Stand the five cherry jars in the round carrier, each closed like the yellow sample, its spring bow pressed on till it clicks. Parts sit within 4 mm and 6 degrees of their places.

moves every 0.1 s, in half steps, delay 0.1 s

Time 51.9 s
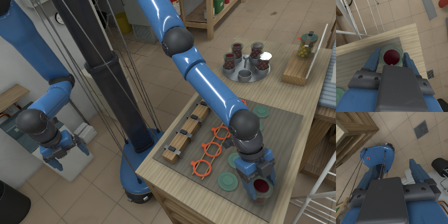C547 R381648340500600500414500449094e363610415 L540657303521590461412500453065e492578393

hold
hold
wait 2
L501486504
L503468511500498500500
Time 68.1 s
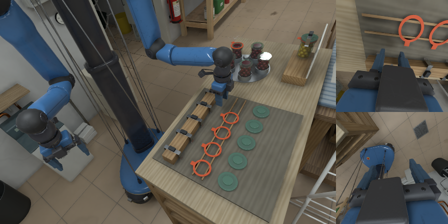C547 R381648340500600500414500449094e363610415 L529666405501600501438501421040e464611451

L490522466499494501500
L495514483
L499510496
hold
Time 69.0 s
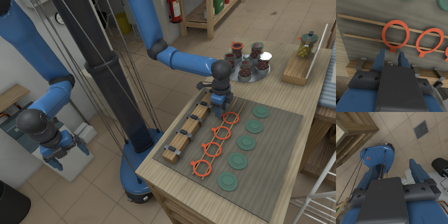C547 R381648340500600500414500449094e363610415 L527671396500600500442500418040e466610448

L500514500
L500510500500500500460
L500508500
L500508500
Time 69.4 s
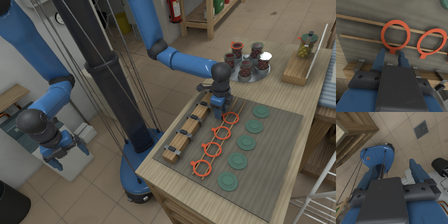C547 R381648340500600500414500449094e363610415 L527674396500600500442500418040e466610448

hold
hold
hold
hold
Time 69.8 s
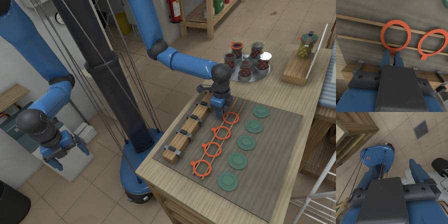C547 R381648340500600500414500449094e363610415 L527675396500600500442500418015e467610448

L501484507500498500500
L504466518500494500500
L507454545500490500500
L511448572500484500500
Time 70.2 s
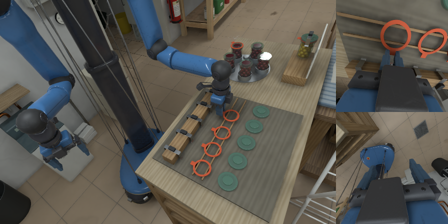C547 R381648340500600500414500449094e363610415 L527671397500600500444500417015e466611449

L515446588500480500500
L517450597501478499500
L517458602503478500500
L518464604501476501500
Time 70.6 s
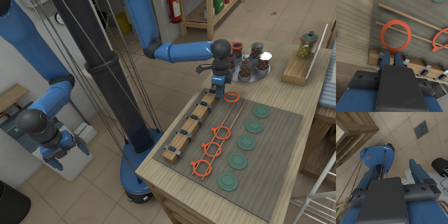C547 R381648340500600500414500449094e363610415 L530660416501600499456499410015e460611454

L520470605501476501500
L520476608503476500500
L518478609503476500500
L518478609501476499500
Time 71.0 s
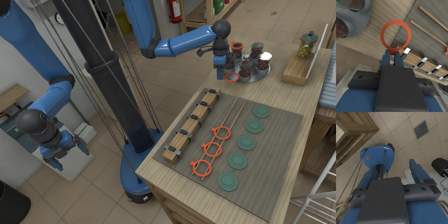C547 R381648340500600500414500449094e363610415 L534653439500600499473499404015e458611455

L521480609501474499500
L520482608503476500500
L519486598501478501500
L516492584501480501500
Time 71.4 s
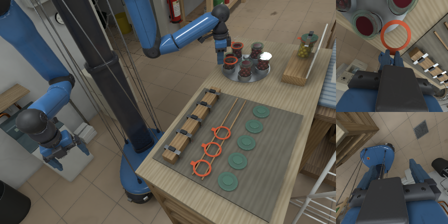C547 R381648340500600500414500449094e363610415 L538649459501600499489499401015e461611455

L511502561503486500500
L508512537503492500500
L502512517
L501508504
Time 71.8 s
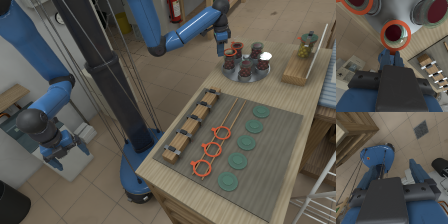C547 R381648340500600500414500449094e363610415 L541649476500600500502500400015e466611457

L500504500
hold
hold
L500514500
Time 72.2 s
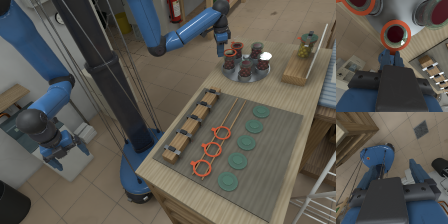C547 R381648340500600500414500449094e363610415 L541650477500600500502500400015e466611457

L500524500
L500522500
L500514500499500499525
hold
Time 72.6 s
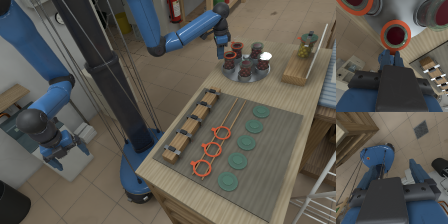C547 R381648340500600500414500449094e363610415 L541654477500600500502500400015e465611456

L500500500500500500500
hold
hold
hold
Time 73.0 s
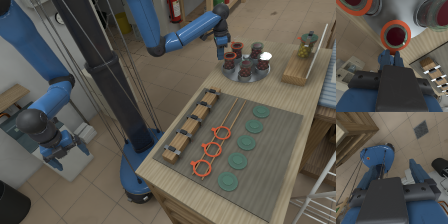C547 R381648340500600500414500449094e363610415 L541655477500600500502500400015e465611456

hold
hold
hold
hold
L497484494
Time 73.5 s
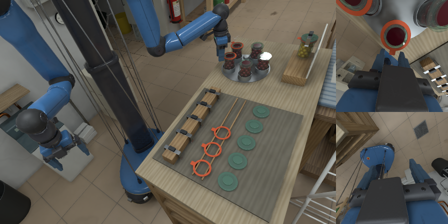C547 R381648340500600500414500449094e363610415 L541655477500600500502500400040e465611456

L496470484500502500500
L488470456500508500500
L481480427500514500500
L474496409500518500500
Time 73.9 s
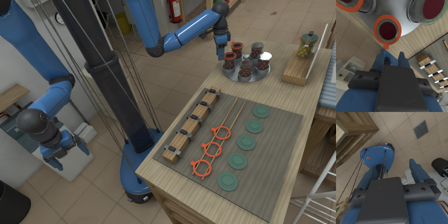C547 R381648340500600500414500449094e363610415 L539649470500600500498500400040e464611456

L471510400500518500500
L473516396500518500500
L473518396499518501500
L472520397497520500500
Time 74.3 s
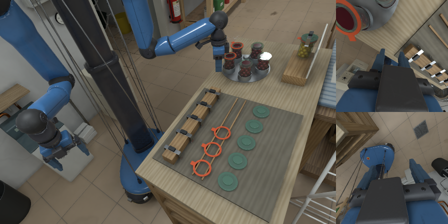C547 R381648340500600500414500449094e363610415 L534651451500600501486501401040e456611455

L473520396497520500500
L473518396499518501500
L473518396499518501500
L472520395497520500500
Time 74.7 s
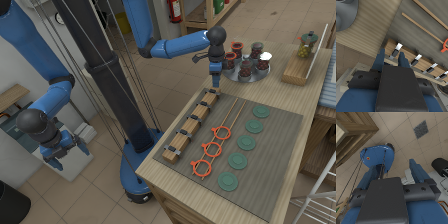C547 R381648340500600500414500449094e363610415 L527655425500600501470501405040e455611457

L472520395497520500500
L473520396497520500500
L473520396499520501500
L473520396499518501500
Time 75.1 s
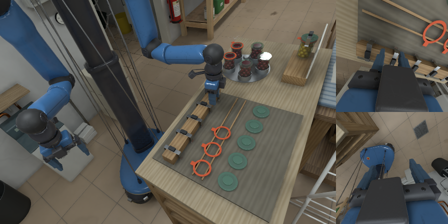C547 R381648340500600500414500449094e363610415 L521660402500600500456500410040e459611455

L474522397499518499500
L478526410499516499500
L482530429499512501500
L487530454499508501500
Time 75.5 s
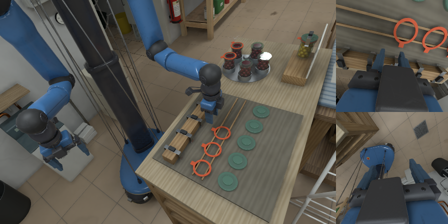C547 R381648340500600500414500449094e363610415 L516665384501600501446501416040e466610446

L494528476497504500500
L500520492497502500500
L500510500
L500504500
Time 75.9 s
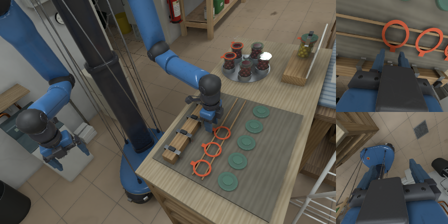C547 R381648340500600500414500449094e363610415 L514671377500600500442500418040e468610443

hold
hold
hold
L500506500
L499514501
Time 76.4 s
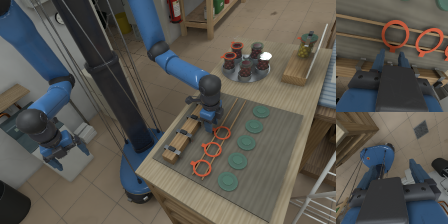C547 R381648340500600500414500449094e363610415 L514671377500600500442500418040e468610443

L499514501500498500500
L499512499500498500460
L499508499
L500506500
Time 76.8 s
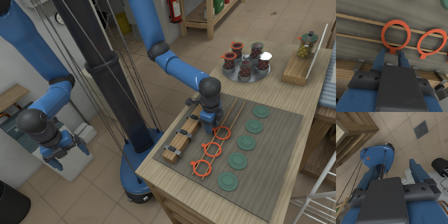C547 R381648340500600500414500449094e363610415 L514674377500600500443500418040e468610442

hold
hold
hold
hold
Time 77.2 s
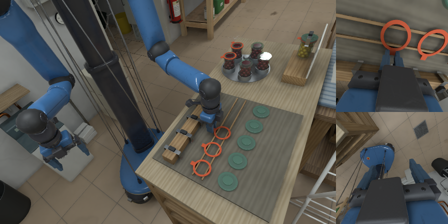C547 R381648340500600500414500449094e363610415 L514675377500600500443500418015e468610442

L504484504500504500500
L511468514500508500500
L526460539500516500500
L544458563500526500500
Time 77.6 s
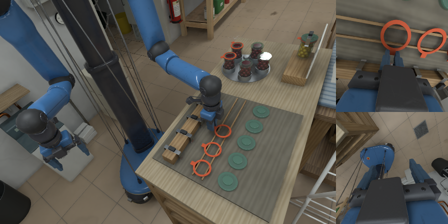C547 R381648340500600500414500449094e363610415 L515671378500600500440500420015e468610443

L556460576500534500500
L560466584501536499500
L561470585501538499500
L563470584503538500500
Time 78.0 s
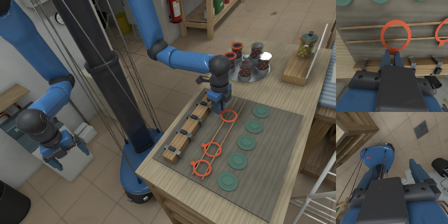C547 R381648340500600500414500449094e363610415 L526663394500600499423499436015e467610448

L563470584503538500500
L561470585501538499500
L561470585501538499500
L561470585501538499500
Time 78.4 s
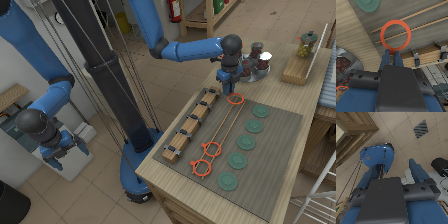C547 R381648340500600500414500449094e363610415 L540656413500600499408499461015e470610449

L563470584501538499500
L564472585501538499500
L564478585503538500500
L561484585503536500500
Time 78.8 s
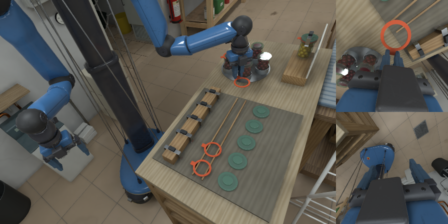C547 R381648340500600500414500449094e363610415 L551651429500600499401500485015e478609450

L561490585501536499500
L561494585500538500500
L563498584500538500500
L563498584501538499500
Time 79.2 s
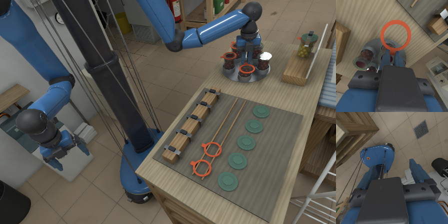C547 R381648340500600500414500449094e363610415 L567648450499600499401499517015e489606454

L561500585501538499500
L561500585501538499500
L563500584501538499500
L563498584501538499500
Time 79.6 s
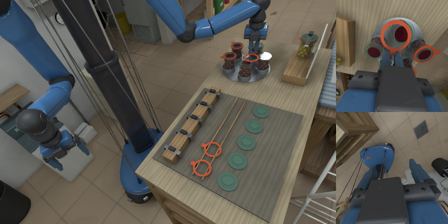C547 R381648340500600500414500449094e363610415 L580648469499600500411500545015e502600460

L561498585500536497500
L559500582499536499500
L555500572500534500500
L548500562501528499500
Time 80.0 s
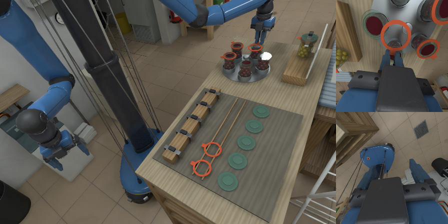C547 R381648340500600500414500449094e363610415 L592648485500600499424500565015e516589469

L534504545501520499500
L522506529501514499500
L511506514
L503506503
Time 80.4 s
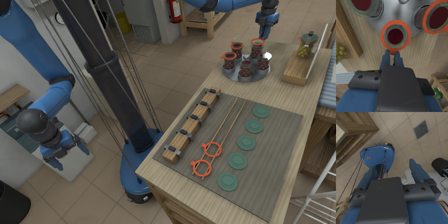C547 R381648340500600500414500449094e363610415 L602649498499600500439500579015e526578475

hold
hold
L501500499
hold
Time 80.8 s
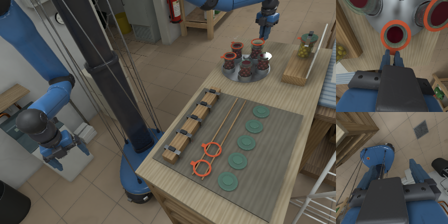C547 R381648340500600500414500449094e363610415 L602650498500600500439500580015e527577475

L500500500
L500502500
L500512500
L500522500
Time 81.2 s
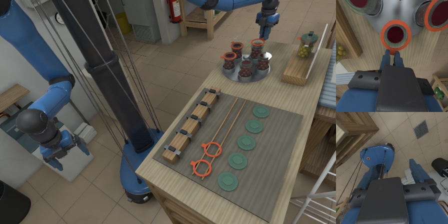C547 R381648340500600500414500449094e363610415 L602650498500600500439500580015e527577475

L500520500
L501514501500500500525
hold
hold
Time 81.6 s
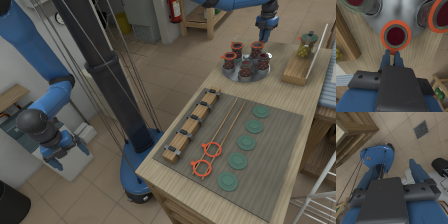C547 R381648340500600500414500449094e363610415 L602655498500600500439500580015e529575476

hold
hold
hold
hold
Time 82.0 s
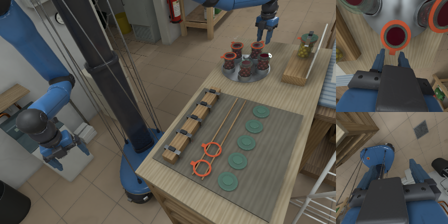C547 R381648340500600500414500449094e363610415 L602655498500600500439500580040e529574476

hold
L496486496500498500500
L489470486500494500500
L474466464500486500500
L458468441500478500500
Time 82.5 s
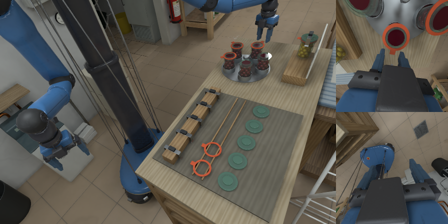C547 R381648340500600500414500449094e363610415 L601651496500600500437500577040e526578474

L444476424500472500500
L439486415500468500500
L437492413499466501500
L436496415499466501500
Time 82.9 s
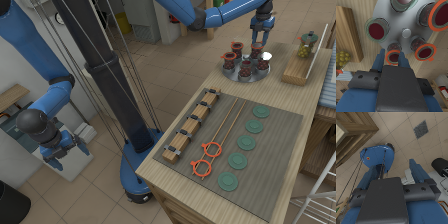C547 R381648340500600500414500449094e363610415 L589646479501600500422500562040e512593465

L437498413499466501500
L436500412499466501500
L436502412499466501500
L437504413499466501500
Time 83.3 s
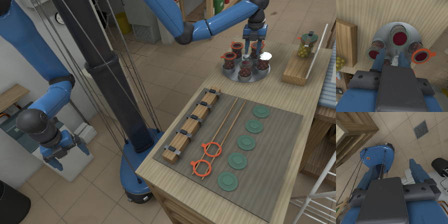C547 R381648340500600500414500449094e363610415 L575646460501600500408500540040e498602457

L437508413500468500500
L437514413500468503500
L439518415499466501500
L439520415499466501500
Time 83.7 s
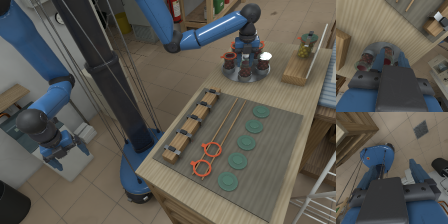C547 R381648340500600500414500449094e363610415 L561648441500600500401500516040e485607452

L439522415499468501500
L440522416500468500500
L440520416500468500500
L439520415499468501500
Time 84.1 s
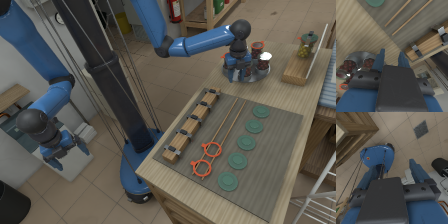C547 R381648340500600500414500449094e363610415 L547652423500600501400500491040e475609450

L439522415497468500500
L440522414497466500500
L439522415499466501500
L439520415499468501500
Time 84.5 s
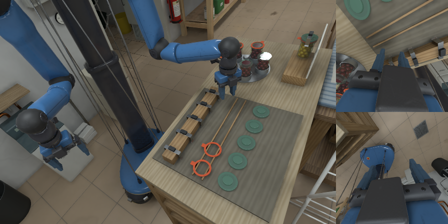C547 R381648340500600500414500449094e363610415 L534657404500600500406501466040e469610449

L440520414499468501500
L441522415499468501500
L441522415500468500500
L440520414500468500500
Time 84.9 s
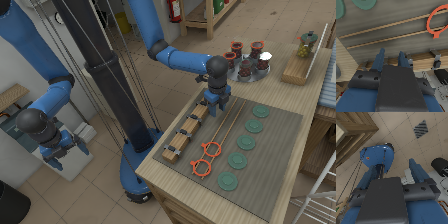C547 R381648340500600500414500449094e363610415 L520662386500600501417500444040e468610446

L439520415497468500500
L440520416497468500500
L448518425499470501500
L456518437499476501500
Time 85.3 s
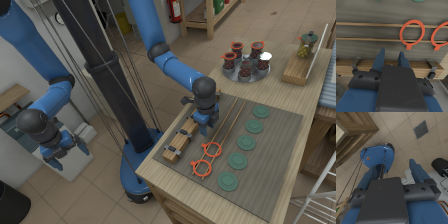C547 R381648340500600500414500449094e363610415 L507666368501600501433501426040e468609439

L469518452499484501500
L481516471499490501500
L490512487
L497508497
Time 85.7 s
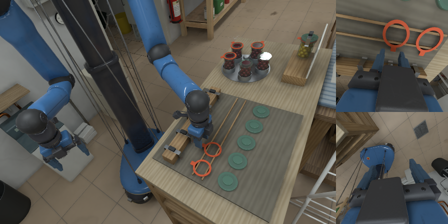C547 R381648340500600500414500449094e363610415 L501670359500600500442500419040e469608432

hold
hold
hold
L500508497500498500500
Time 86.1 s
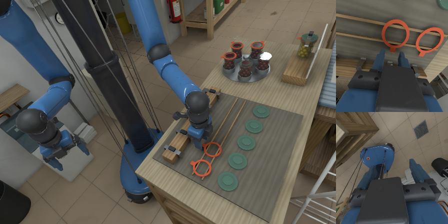C547 R381648340500600500414500449094e363610415 L501671359500600500442500419040e469607432

L500514497
L500514500
L500512500500500500460
L500510500
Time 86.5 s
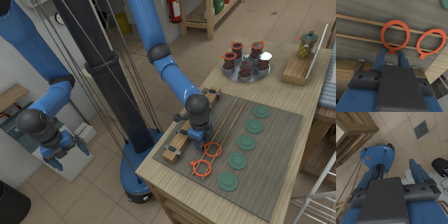C547 R381648340500600500414500449094e363610415 L501674358500600500442500418040e469607431

L500506500
hold
hold
hold
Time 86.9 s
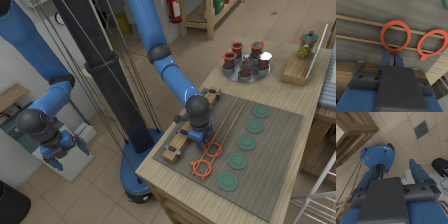C547 R381648340500600500414500449094e363610415 L501675358500600500442500418015e469607431

hold
L504484507499496499500
L509468516500492500500
L522464532500482500500
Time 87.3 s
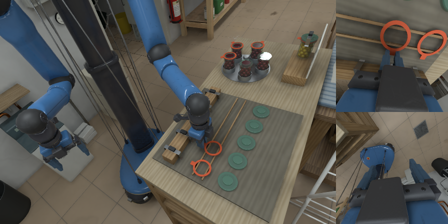C547 R381648340500600500414500449094e363610415 L502673359500600500444500417015e469608432

L534466548500470500500
L541472558500464500500
L545480559501464499500
L545484559503462500500
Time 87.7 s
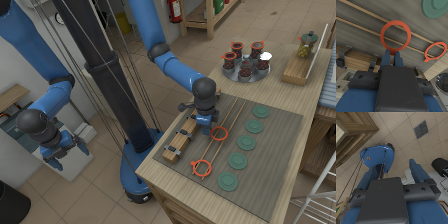C547 R381648340500600500414500449094e363610415 L509666370500600499464499407015e469609438

L544484561501462501500
L544482558500462500500
L542484559501462499500
L544484561501464499500
